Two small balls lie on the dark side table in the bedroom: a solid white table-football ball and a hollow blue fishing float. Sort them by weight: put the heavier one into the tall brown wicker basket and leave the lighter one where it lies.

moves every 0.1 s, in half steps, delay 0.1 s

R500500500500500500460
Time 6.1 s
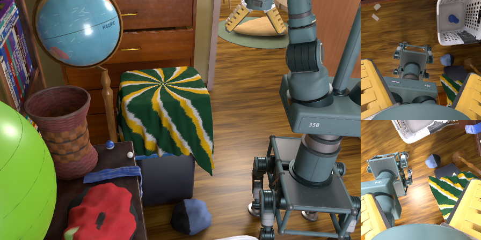C536 R548568445500600500400500507087e585527521 L644576387500600500400500507087e692538456

R492510502500500500460
R478526505500500500460
R460546507500504500500
R444562509500508500472
R436574511500514500500
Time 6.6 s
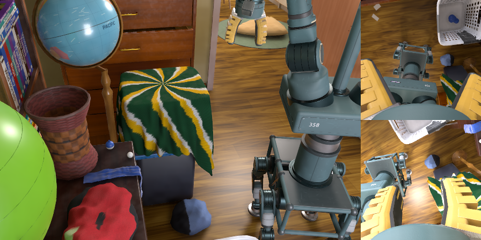C536 R542576446500600500400500509049e584527520 L644576387500600500400500507087e692538456

R433576511500520500500
R432580513500526500500
R432578513499530502500
R432580513499532502500
R429582514500534500500
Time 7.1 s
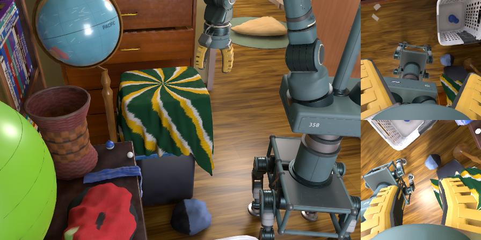C536 R523597450500600500405500531047e578529513 L644576387500600500400500507087e692538456

R432578513500534500500
R429578514501534503500
R432576513499532502500
R432576513499532502500
R429576514499530502500
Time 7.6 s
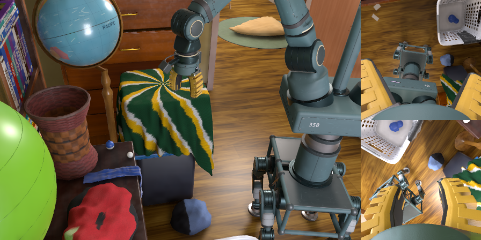C536 R504618454501600500419500559047e568535501 L644576387500600500400500507087e692538456

R431578515500526500500
R429580514500524500500
R432578513499518502500
R432578513499512502500
R432578513
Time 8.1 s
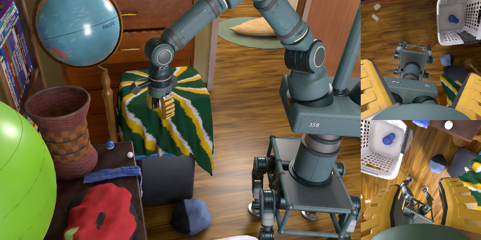C536 R485640458500600500434500575047e554548489 L644576387500600500400500507087e692538456

R431580510
R433580511
R437578512
R440576511
R451566506
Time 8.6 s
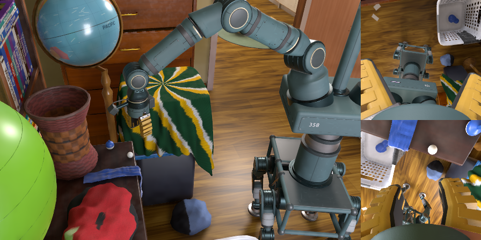C536 R467661461501600500435500576047e539568484 L644576387500600500400500507087e692538456

R467548503
R486528500
R496510500
hold
hold
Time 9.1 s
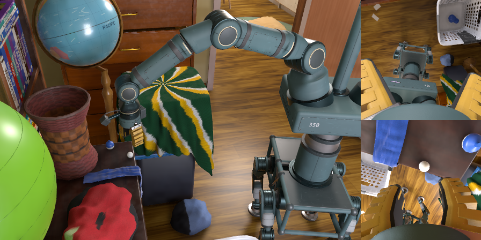C536 R461670462500600500435500576047e532581483 L644576387500600500400500507087e692538456

R500504500
R497518501
R493538500
R490554501
R489562502
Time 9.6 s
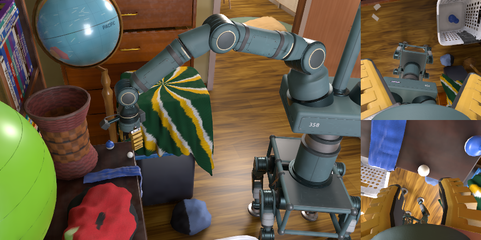C536 R460676462500600500435500576047e531584483 L644576387500600500400500507087e692538456

R492556502
R496544500
R497534501
R497530501
R497516501
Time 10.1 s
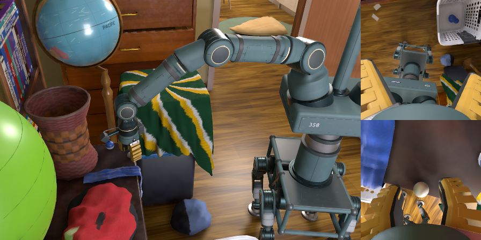C536 R459689462500600500435500576047e528596482 L644576387500600500400500507087e692538456

R500506500
hold
R501500498500500500465
R500500500
hold
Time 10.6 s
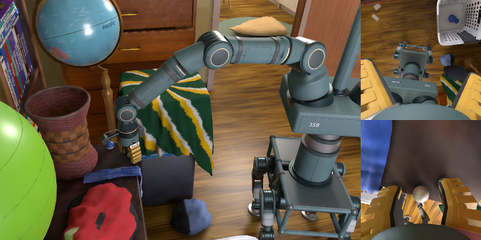C536 R459690462500600500435500576039e528598482 L644576387500600500400500507087e692538456

hold
hold
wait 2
R500500500500500500494
hold
hold
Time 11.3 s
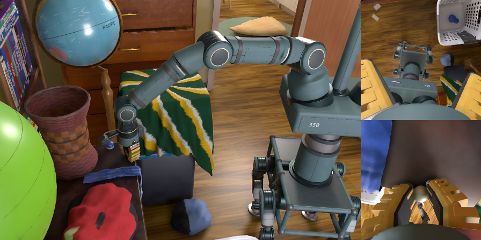C536 R458690462500600500435500576017e528597482 L644576387500600500400500507087e692538456

R500500500500500500505
hold
hold
R500484500
R499462502
R497436505
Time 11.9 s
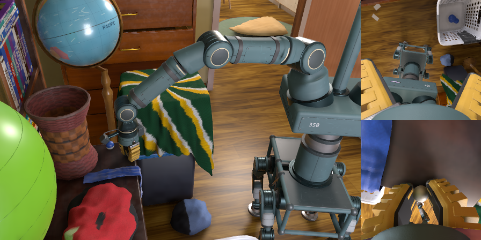C536 R459689462500600500435500576016e528597482 L644576387500600500400500507087e692538456

R495418508501500503500
R491404511497502508500
R488398511494504513500
R486394510491506518500
R483394508490508522500
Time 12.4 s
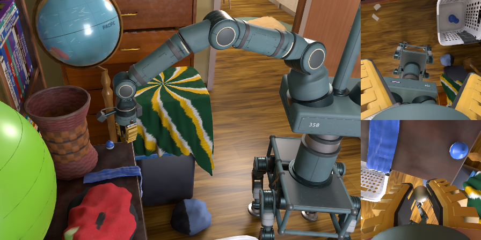C536 R456664465492600497437498577016e534575487 L644576387500600500400500507087e692538456

R480398509489508524500
R476398508488508526500
R468396505487510527500
R463402502489510528500
R453408496488510530500
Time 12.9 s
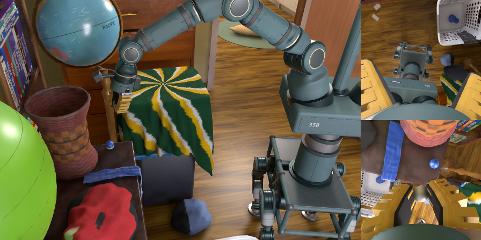C536 R449636467468594488445492583016e542559492 L644576388500600500400500507087e692538456

R442416491488508530500
R426428485488508530500
R414450478488510530500
R408484469487510527500
R406510465488508526500
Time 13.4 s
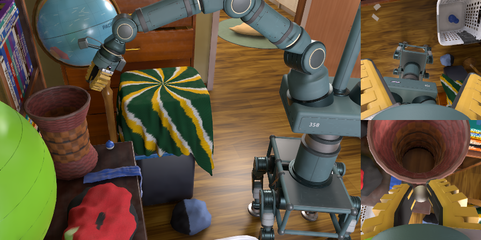C536 R430617463443580482455488588016e538566490 L644576388500600500400500507087e692538456

R418534468490506522500
R435544472494504517500
R455544481494504513500
R473540487496502509500
R483536494
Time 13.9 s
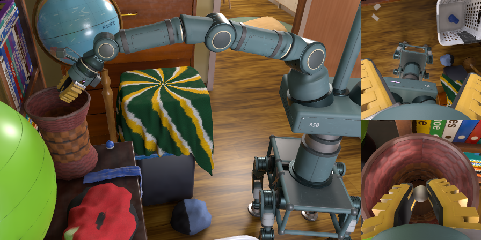C536 R413625456431569480461488591016e529587487 L644576387500600500400500507087e692538456

R491532496499500502500
R497522498499502502500
hold
R501500498
hold
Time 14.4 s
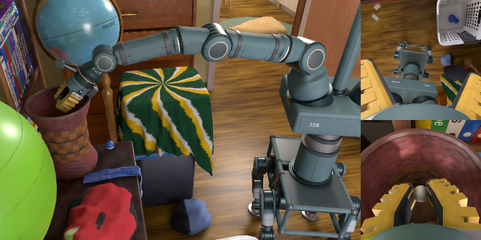C536 R411631455428567480462487592016e528593486 L644576387500600500400500507087e692538456

hold
hold
hold
R500500500500500500526
hold
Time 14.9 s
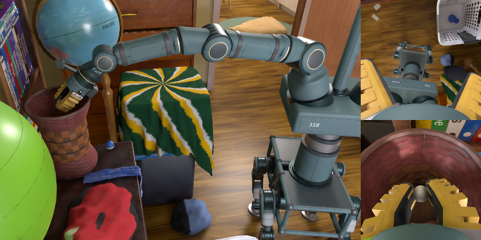C536 R411631455428567480462487592016e527593486 L644576387500600500400500507087e692538456

hold
hold
hold
hold
R502492501
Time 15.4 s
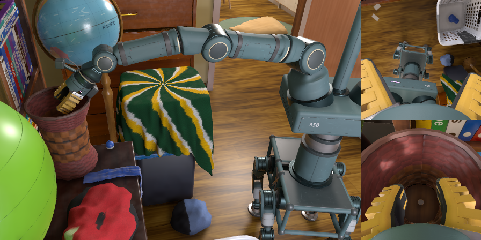C536 R411631455428567480462487592041e527593486 L644576387500600500400500507087e692538456

R506480502
R514464504
R523452505
R537442509500500500540
R552436515500498500540
